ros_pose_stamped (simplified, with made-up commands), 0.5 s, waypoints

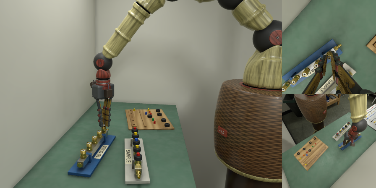R 651 -264 938, 0 0 -100, -86 -51 0, 13. Base. Camera 771 769 1333, -27 -93 -24, -96 27 3
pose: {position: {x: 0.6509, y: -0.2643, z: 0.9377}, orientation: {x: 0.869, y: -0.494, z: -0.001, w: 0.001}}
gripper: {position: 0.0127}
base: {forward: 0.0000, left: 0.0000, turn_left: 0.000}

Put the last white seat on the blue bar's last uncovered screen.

pose: {position: {x: 0.6513, y: -0.2647, z: 0.9378}, orientation: {x: 0.869, y: -0.494, z: -0.001, w: 0.001}}
gripper: {position: 0.0277}
base: {forward: 0.0000, left: -0.0002, turn_left: 0.000}
